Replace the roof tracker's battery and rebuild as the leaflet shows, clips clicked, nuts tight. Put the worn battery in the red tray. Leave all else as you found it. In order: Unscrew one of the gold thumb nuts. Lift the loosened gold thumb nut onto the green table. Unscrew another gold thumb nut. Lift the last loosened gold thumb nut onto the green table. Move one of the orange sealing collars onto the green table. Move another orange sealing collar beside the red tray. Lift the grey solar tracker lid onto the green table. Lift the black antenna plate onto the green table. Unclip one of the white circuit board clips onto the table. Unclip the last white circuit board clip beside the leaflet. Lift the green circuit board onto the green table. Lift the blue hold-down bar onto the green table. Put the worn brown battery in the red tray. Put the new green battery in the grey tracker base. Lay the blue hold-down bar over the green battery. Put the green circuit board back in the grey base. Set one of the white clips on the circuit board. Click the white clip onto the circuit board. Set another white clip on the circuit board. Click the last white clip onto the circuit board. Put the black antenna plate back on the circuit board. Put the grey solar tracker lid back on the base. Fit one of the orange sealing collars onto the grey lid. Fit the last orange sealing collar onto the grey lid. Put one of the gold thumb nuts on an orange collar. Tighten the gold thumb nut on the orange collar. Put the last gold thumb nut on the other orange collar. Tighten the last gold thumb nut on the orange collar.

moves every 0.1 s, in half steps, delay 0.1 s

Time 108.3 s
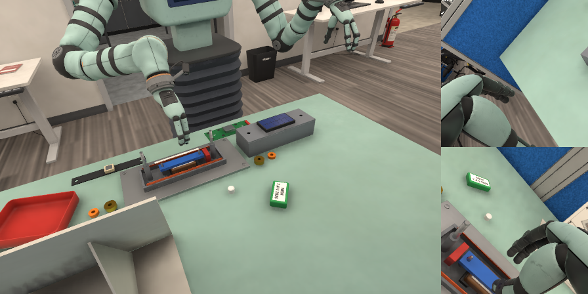C537 R466588374500600501540501408033t513516604i517562605m504562605e388550425 L583562447500600500461500592080t513510603i518411604m503410605e555572513

R496524498
R501510503
R499500502
hold
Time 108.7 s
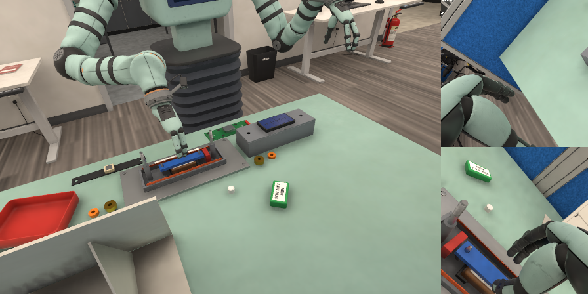C537 R464594372500600500540500408033t513516604i517562605m504562605e388552426 L583562447500600500461500592080t513510603i518411604m503410605e555572513

hold
R499510502t500502500i500498500m500498500
R501524503t500504500
R501534503t500502500
R499536502t500503500i500498500m500499500
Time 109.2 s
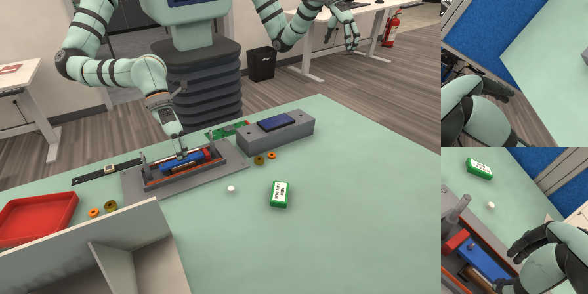C537 R464597372500600500540500408030t513518604i517561605m504561605e388553427 L583562447500600500461500592080t513510603i518411604m503410605e555572513

R499522502t500499500i500499500
Rt500499500
Ri500501500
Rm500501500
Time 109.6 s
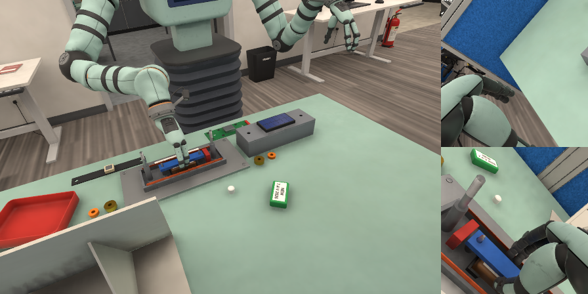C537 R464602372500600500540500408029t513518604i517560605m504560605e389555428 L583562447500600500461500592080t513510603i518411604m503410605e555572512

Rt500503500i500497500m500497500
Rt500505500i500495500m500495500
Rt500505500
Rt500505500i500495500m499500500
Rt500499500i500495500m500500499
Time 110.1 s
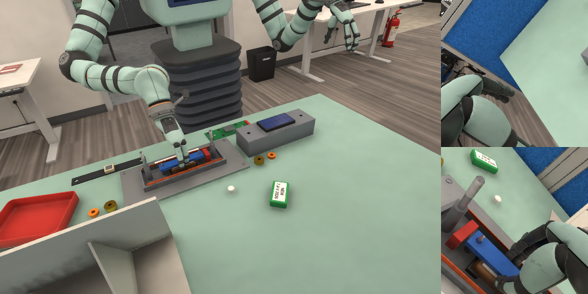C537 R464602371500600500540500408023t513521605i517556605m504558606e389555428 L583562447500600500461500592080t513510603i518411604m503410605e555572513

Rt500503499i500498499m500497499
Rt500507498i500496498m500496499
R498488504
R499474502i500496499
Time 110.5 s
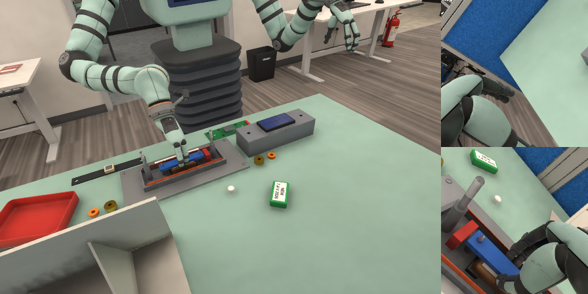C537 R464602372500600500540500408019t513523604i517555605m503555605e389555428 L583562447500600500461500592080t513510603i518411604m503410605e555572513

R499458502t501507498i500495499m500498499
R500450500t501508498m500497499
R504454493t501509498i500494499
R508464481t501510498i500493498m500496499
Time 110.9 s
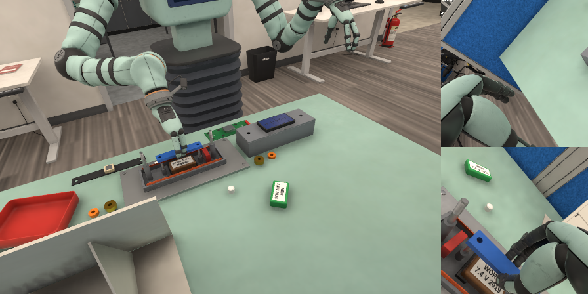C537 R464593371500600500540500408018t513524604i518555605m503555605e388552427 L583562447500600500461500592080t513510603i518411604m503410605e555572512

R514482460t501511497i500492498
R523500442t501512497i499491498m500495499
R528518429t501514496i499491497
R529532423t502515496i499490497m501494498
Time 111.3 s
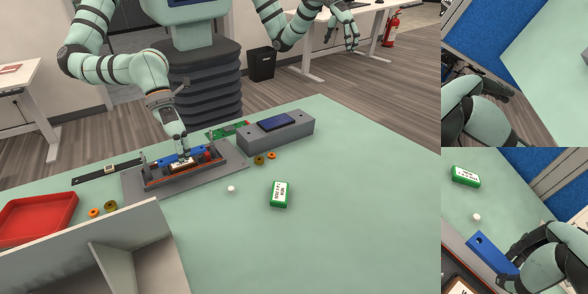C537 R468591361500600501540500408018t513524604i518554605m503555605e394549422 L583562447500600500461500592080t513510603i518411604m503410605e555572512

R528542424t502516495i500489497
R525546434498502499500
R517550455
R509550473
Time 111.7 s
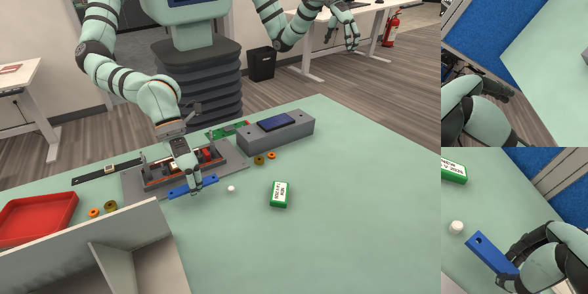C537 R475601345500600501539501408017t513524604i518554606m504554605e410547417 L583562447500600500461500592080t513510603i518411604m503410605e555572513

R504540488
R498528499
hold
R499502502
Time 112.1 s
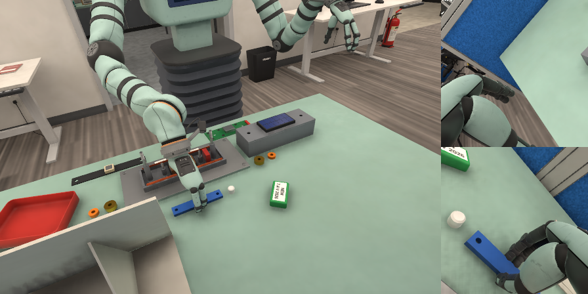C537 R475610342500600501539500408017t513524604i518553606m504554605e417548417 L583562447500600500461500592080t513510603i518411604m503410605e555572513

hold
hold
Rt501512497i499492498m500496499
Rt500504499i500497499m500499499
Rt500499500i500501500m500501500
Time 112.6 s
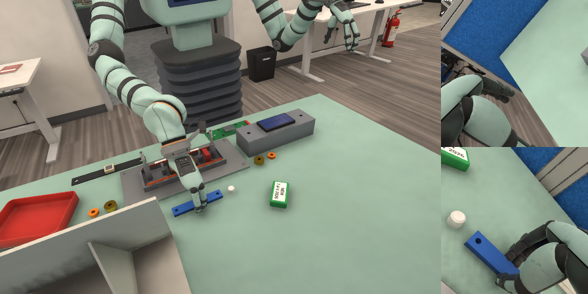C537 R476610342500600500539500408017t513524604i518553605m504554605e418548417 L583562448500600500461500592080t513510603i518411604m503410605e555572513

Rt500499500i500502500m500502500
Rt500499500i500502500m500502500
R496500503t500498500i500503500m500503500
Rt500494500i500508500m500505500
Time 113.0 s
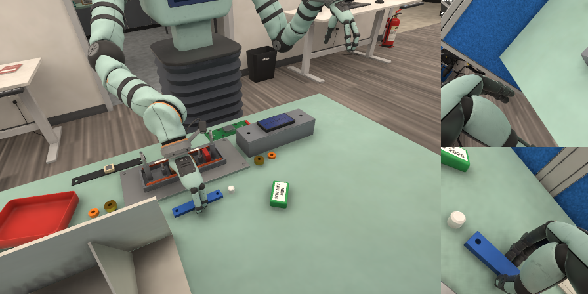C537 R476610342500600500539500408021t513522604i518555605m504556605e418548417 L583562448500600500461500592080t513510603i518411604m503410605e555572513

Rt500489500i500512500m500508500
Rt500488500i500512500
Rt500490500i500510500
Rm499502500
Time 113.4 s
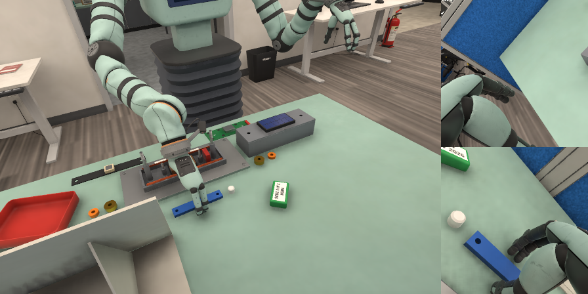C537 R475610342500600500539500408040t513512604i518566605m504564605e417548417 L583562448500600500461500592080t513510603i518411604m503410605e555572513

Rt500501500i499503500
R499496502t500504500i499500500
R499480502t500505500i500499500m500499500
R498462504t500508500i500495500m500498500
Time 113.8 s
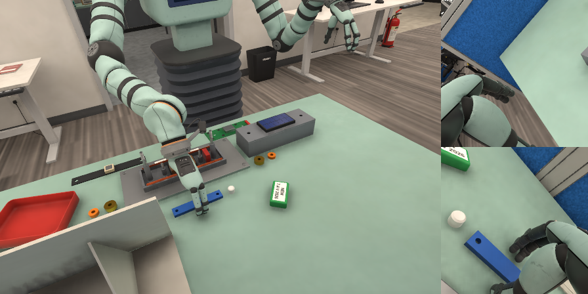C537 R475609342500600500539500408043t513512604i517569605m503565605e417548417 L583562447500600500461500592080t513510603i518411604m503410605e555572513

R492446520t501511499i500492500m500496500e460494495
R483440541t500499500i500498500m500501500
R474448563t500496500i501500500
R469462581i500501500
